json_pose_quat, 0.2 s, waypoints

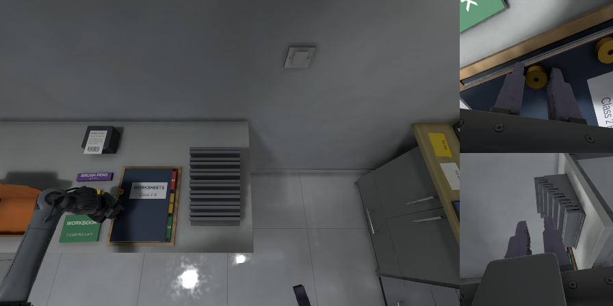R 108 -211 151, 97 25 -3, 0 -10 -99, 20. L 359 448 43, 0 0 -100, 83 -55 0, 30. Base. Head 0 66. Camera 220 0 922, 41 0 -91, 0 -100 0
{"right": {"position": [0.108, -0.211, 0.151], "rotation": [0.530, -0.589, 0.409, -0.453], "gripper": 0.020}, "left": {"position": [0.359, 0.448, 0.043], "rotation": [0.001, 0.881, 0.474, 0.001], "gripper": 0.030}, "base": [0.000, 0.000, 0.000], "head": [0.001, 1.148]}

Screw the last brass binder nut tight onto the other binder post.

{"right": {"rotation": [0.530, -0.588, 0.409, -0.453]}, "left": {"rotation": [0.000, 0.746, 0.666, -0.001]}}
